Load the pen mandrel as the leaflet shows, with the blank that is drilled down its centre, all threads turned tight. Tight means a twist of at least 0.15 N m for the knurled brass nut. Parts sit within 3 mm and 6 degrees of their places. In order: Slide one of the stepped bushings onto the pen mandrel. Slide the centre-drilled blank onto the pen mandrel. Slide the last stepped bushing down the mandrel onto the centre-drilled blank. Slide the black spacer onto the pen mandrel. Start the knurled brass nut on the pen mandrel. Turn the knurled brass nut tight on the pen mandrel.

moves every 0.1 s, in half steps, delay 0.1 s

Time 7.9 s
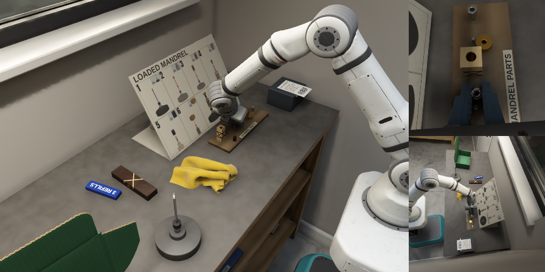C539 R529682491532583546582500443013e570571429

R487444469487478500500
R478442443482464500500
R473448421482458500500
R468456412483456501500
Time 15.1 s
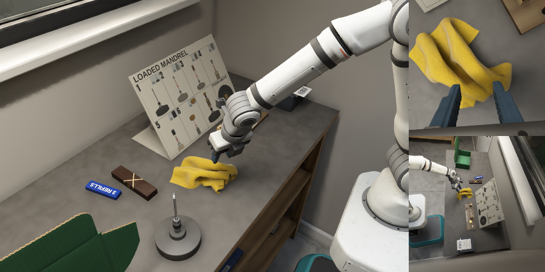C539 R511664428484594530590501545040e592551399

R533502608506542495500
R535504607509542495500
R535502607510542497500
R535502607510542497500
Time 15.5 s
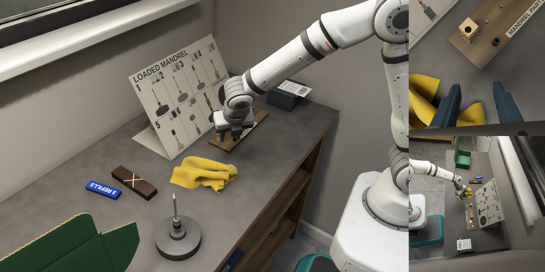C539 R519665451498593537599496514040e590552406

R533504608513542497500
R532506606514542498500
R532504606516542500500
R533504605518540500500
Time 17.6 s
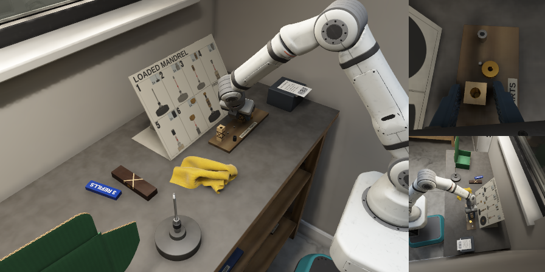C539 R534680498527583550588500453040e575568431

hold
R498498501501500502460
hold
hold
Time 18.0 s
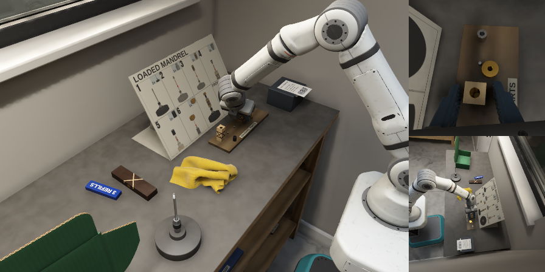C539 R534680498527582550588500453037e575568431

hold
hold
hold
R502496499
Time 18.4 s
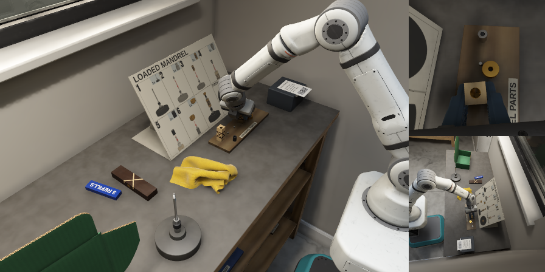C539 R534680498526582550588501453021e575568431

R502478499
R499456496497498500500
R489442475489482499500
R476440450483468499500
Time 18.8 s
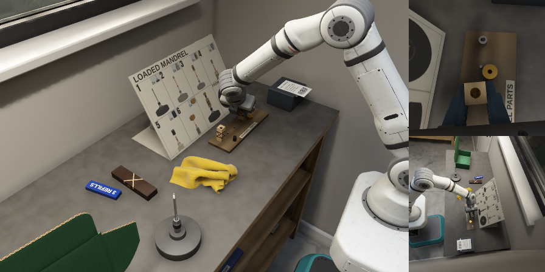C539 R533674497525583549589500455021e577566430

R467446423483460499500
R460456408482458500500
R457464403482458500500
R456468401484458500500
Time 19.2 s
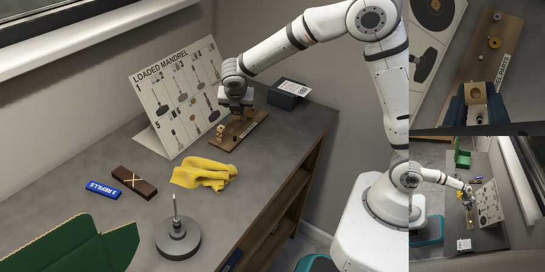C539 R526663480512589543599495484021e585557420

R458470400487456500500
R456468398488456502500
R455468400490458503500
R456468401491458505500
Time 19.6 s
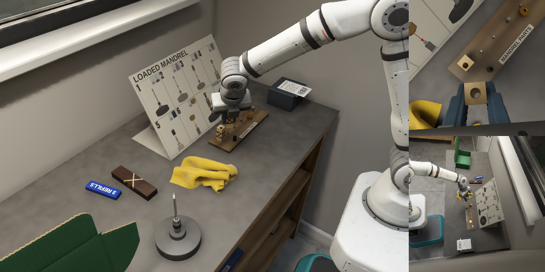C539 R516656458498593537598495517021e591552410

R456468401491456505500
R456468398494456505500
R455468400495456507500
R455468400498456507500
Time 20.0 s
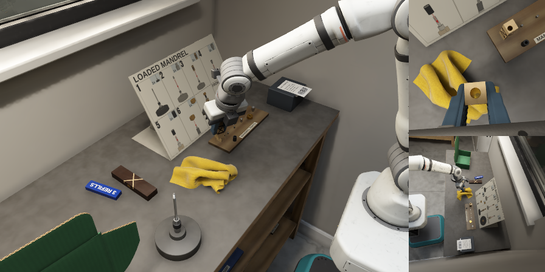C539 R506649436484594529588500548021e596550402

R456466401499456508500
R455466400501456510500
R456468401501458510500
R457468403503458510500
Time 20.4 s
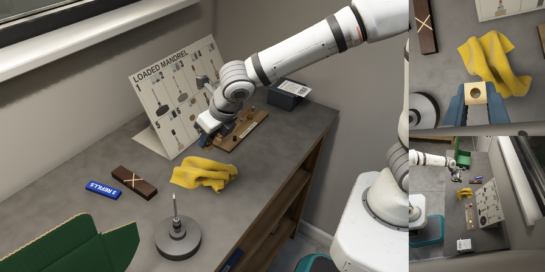C539 R497641414469593522567505574021e599548397

R459470404506460510500
R458472407506460510500
R460474408506462510500
R461476410507464512500
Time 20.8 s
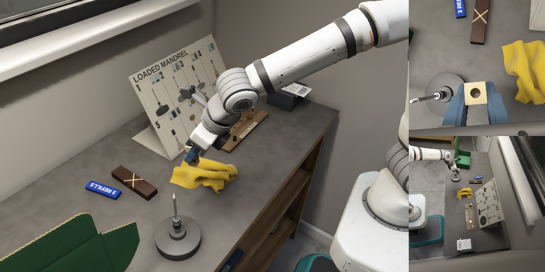C539 R488635393457589515541505591021e599548393

R464484413509464514500
R466496422507468512500
R474512444505478509500
R484522466502488506500
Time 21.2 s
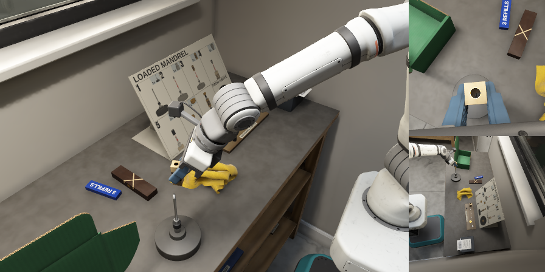C539 R480633375446584508517501599021e597549388

R494516484503494503500
hold
hold
hold
hold
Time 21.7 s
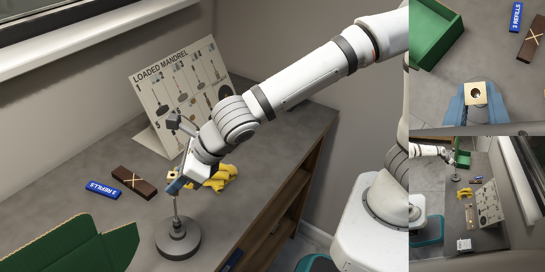C539 R479635372444583507513500599021e595550387

R500504500
R497510500
R497526500
R500542500
R500556500
